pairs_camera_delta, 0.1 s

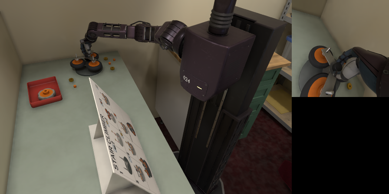R -352 -259 1276, -2 76 65, -70 -47 53, 25, tips 13 19 104, 20 58 105, 6 57 105, -8 35 47, -18 35 43. Base. Camera 746, 2 -76 -65

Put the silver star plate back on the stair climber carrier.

position x=+0 y=-5 z=-4 grip=+10 thumb thumb_x=+0 thumb_y=-4 thumb_z=+0 index index_x=+0 index_y=+6 index_z=+0 middle middle_x=+0 middle_y=+6 middle_z=+0 ring ring_x=+0 ring_y=-1 ring_z=+5 little little_x=+0 little_y=-1 little_z=+3 | base forward=+0 left=+0 turn_left=+0.0
